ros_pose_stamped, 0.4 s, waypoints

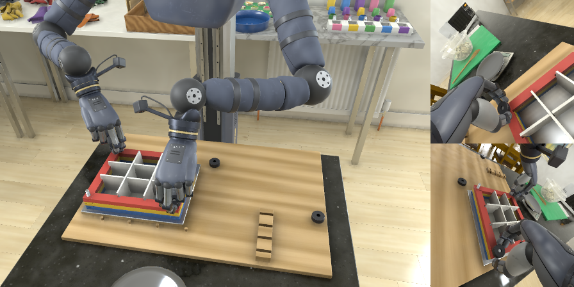R 445 -58 81, 1 -1 -100, 52 85 0, 29, tips 15 24 124, 23 68 125, 6 68 125, -10 42 56, -22 42 51. L 558 170 79, 0 1 -100, -99 -12 0, 19, tips 16 -30 124, 23 -62 124, 6 -65 125, -10 -41 63, -21 -40 57. Base. Camera 994 454 635, -72 -30 -62, -37 93 -2
right_pose: {position: {x: 0.4450, y: -0.0576, z: 0.0808}, orientation: {x: 0.269, y: 0.963, z: -0.001, w: 0.006}}
right_gripper: {position: 0.0292}
right_thumb: {thumb_x: 0.0146, thumb_y: 0.0237, thumb_z: 0.1244}
right_index: {index_x: 0.0232, index_y: 0.0680, index_z: 0.1255}
right_middle: {middle_x: 0.0061, middle_y: 0.0678, middle_z: 0.1247}
right_ring: {ring_x: -0.0100, ring_y: 0.0424, ring_z: 0.0562}
right_little: {little_x: -0.0219, little_y: 0.0421, little_z: 0.0510}
left_pose: {position: {x: 0.5582, y: 0.1695, z: 0.0790}, orientation: {x: -0.750, y: 0.662, z: 0.002, w: 0.001}}
left_gripper: {position: 0.0187}
left_thumb: {thumb_x: 0.0163, thumb_y: -0.0298, thumb_z: 0.1238}
left_index: {index_x: 0.0233, index_y: -0.0619, index_z: 0.1244}
left_middle: {middle_x: 0.0060, middle_y: -0.0649, middle_z: 0.1250}
left_ring: {ring_x: -0.0101, ring_y: -0.0407, ring_z: 0.0634}
left_little: {little_x: -0.0215, little_y: -0.0396, little_z: 0.0566}
base: {forward: 0.0000, left: 0.0000, turn_left: 0.000}

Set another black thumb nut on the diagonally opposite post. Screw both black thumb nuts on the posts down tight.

right_pose: {position: {x: 0.4462, y: -0.0569, z: 0.0803}, orientation: {x: -0.130, y: 0.991, z: 0.002, w: 0.002}}
right_thumb: {thumb_x: 0.0144, thumb_y: 0.0241, thumb_z: 0.1243}
right_index: {index_x: 0.0231, index_y: 0.0685, index_z: 0.1255}
right_middle: {middle_x: 0.0061, middle_y: 0.0688, middle_z: 0.1257}
right_ring: {ring_x: -0.0100, ring_y: 0.0403, ring_z: 0.0623}
right_little: {little_x: -0.0211, little_y: 0.0398, little_z: 0.0579}
left_pose: {position: {x: 0.5594, y: 0.1705, z: 0.0792}, orientation: {x: -0.426, y: 0.905, z: 0.002, w: -0.001}}
left_gripper: {position: 0.0037}
left_thumb: {thumb_x: 0.0173, thumb_y: -0.0557, thumb_z: 0.1138}
left_index: {index_x: 0.0219, index_y: -0.0525, index_z: 0.1214}
left_middle: {middle_x: 0.0055, middle_y: -0.0524, middle_z: 0.1200}
left_ring: {ring_x: -0.0101, ring_y: -0.0407, ring_z: 0.0600}
left_little: {little_x: -0.0207, little_y: -0.0406, little_z: 0.0536}
base: {forward: -0.0001, left: 0.0000, turn_left: -0.001}
